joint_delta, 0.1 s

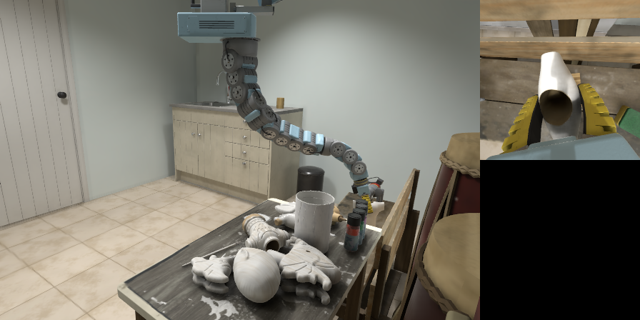R joints 38 11 -23 9 138 20 11, 753 -22 563, 35 -7 -94, -22 -97 -1, 62. Torso joints 159. Base. Camera 188 -1357 1150, -5 96 -26, 100 5 2

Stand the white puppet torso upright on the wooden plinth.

R496498502500495499502490 B500500500
